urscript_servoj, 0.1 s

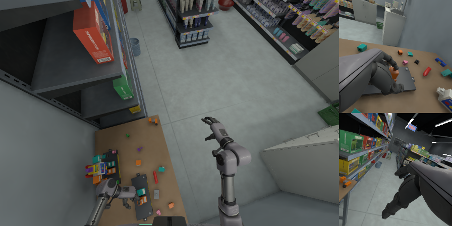R joints -21 4 136 20 -57 0, 402 -213 329, 31 29 -90, 94 8 35, 96, tips 15 -12 123, 26 105 124, 5 106 125, -16 106 122, -40 102 103. L joints -39 19 99 66 -88 -58, -21 223 93, -73 -23 -65, -39 92 11, 27, tips 15 -17 125, 23 -74 125, 5 -44 74, -11 -40 66, -27 -38 60. Torso joints 670. Base. Head 0 66. Camera 219 0 979, 41 0 -91, 0 -100 0
servoj([-0.3699, 0.0689, 2.3699, 0.3532, -1.0030, -0.0054]) # right
rq_move(0) # right
set_thumb([0.015, -0.012, 0.123]) # right
set_index([0.026, 0.105, 0.124]) # right
set_middle([0.005, 0.106, 0.125]) # right
set_ring([-0.016, 0.106, 0.122]) # right
set_little([-0.040, 0.102, 0.103]) # right
servoj([-0.6812, 0.3258, 1.7334, 1.1508, -1.5391, -1.0205]) # left
rq_move(184) # left
set_thumb([0.015, -0.017, 0.125]) # left
set_index([0.023, -0.074, 0.125]) # left
set_middle([0.005, -0.044, 0.074]) # left
set_ring([-0.011, -0.040, 0.066]) # left
set_little([-0.027, -0.038, 0.060]) # left
set_torso([0.670])
set_base([0.000, 0.000, 0.0000])
set_head([0.0012, 1.1525])

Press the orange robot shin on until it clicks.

servoj([-0.3701, 0.0709, 2.3741, 0.3525, -1.0064, -0.0024]) # right
servoj([-0.6884, 0.3165, 1.7473, 1.1307, -1.5379, -1.0046]) # left
rq_move(175) # left
set_index([0.024, -0.080, 0.127]) # left
set_ring([-0.012, -0.040, 0.066]) # left
set_torso([0.669])
set_base([0.000, 0.000, -0.0003])
